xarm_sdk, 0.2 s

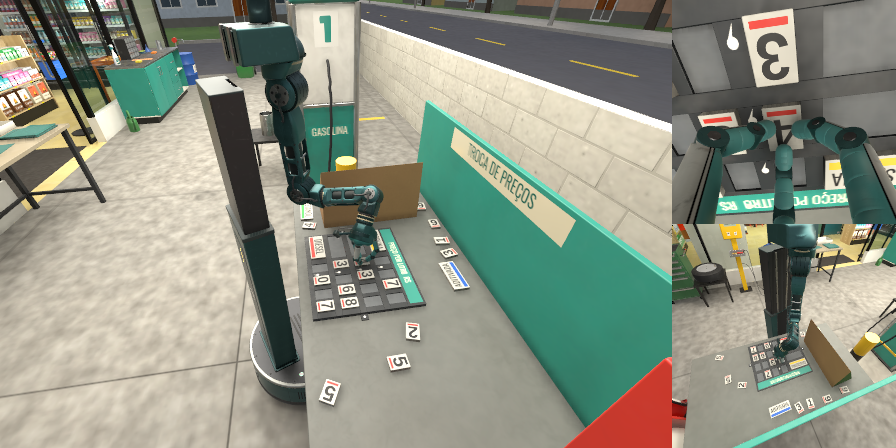R 207 -241 26, 0 -1 -100, 84 54 0, 20, tips 0 -19 151, 16 9 151, -16 9 151. Base. Camera -264 -940 819, 37 71 -60, 88 -48 -2
arm.set_servo_cartesian([206.8, -240.7, 25.8, -179.9, 0.6, 122.6])
arm.set_gripper_position(118)
arm.move_thumb(0.0, -18.6, 151.0)
arm.move_index(15.7, 9.0, 150.7)
arm.move_middle(-16.4, 9.4, 151.0)
base.move(0.0, 0.0, 0.0)

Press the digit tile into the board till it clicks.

arm.set_servo_cartesian([207.1, -239.6, 14.0, -180.2, 0.0, 122.7])
arm.set_gripper_position(69)
arm.move_thumb(0.0, -15.6, 150.0)
arm.move_index(11.6, 6.0, 148.7)
arm.move_middle(-11.4, 6.5, 149.0)
base.move(-0.1, 0.0, 0.0)
